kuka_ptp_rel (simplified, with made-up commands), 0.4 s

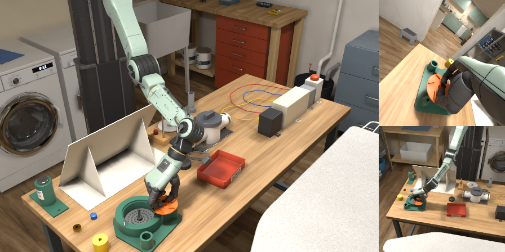R joints 0 36 45 -40 -78 90, 721 -128 930, 1 -5 -100, 14 -99 5, 4, tips 22 39 128, 25 69 130, 8 54 76, -13 52 68. Torso joints 832. Base. Camera 1579 -528 1819, -73 43 -53, 51 86 -1

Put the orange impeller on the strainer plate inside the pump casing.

PTP_REL {A1 5.35, A2 -2.32, A3 4.06, A4 0.22, A5 -6.07, A6 4.73}
GRIP(0.0)
